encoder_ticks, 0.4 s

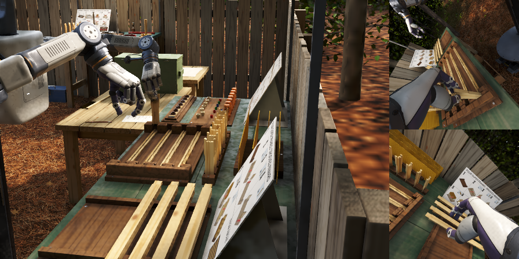R joints 99 59 -80 124 -110 88 -114, 502 -219 256, 0 0 -100, 100 -5 0, 28, tips 15 25 124, 24 68 126, 6 68 125, -10 40 66, -21 39 59. L joints 86 90 -87 107 126 -65 -89, 443 379 147, 30 -4 -95, 3 100 -3, 4, tips 15 -35 124, 24 -53 126, 7 -54 125, -10 -40 63, -21 -38 55. Torso joints 678. Base. Camera 858 -1440 603, -13 94 -30, 99 14 0
3179,2723,1143,3461,800,3052,753,28,15,25,124,24,68,126,6,68,125,-10,40,66,-21,39,59,3021,3072,1058,3267,3479,1306,1038,4,15,-35,124,24,-53,126,7,-54,125,-10,-40,63,-21,-38,55,678,0,0,2048

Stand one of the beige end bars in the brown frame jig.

3178,2724,1143,3461,800,3051,753,28,15,25,124,24,68,126,6,69,125,-10,40,66,-21,39,59,2993,3070,1040,3264,3478,1342,1009,0,17,-56,115,21,-43,122,5,-46,121,-10,-40,63,-20,-38,55,678,0,0,2048
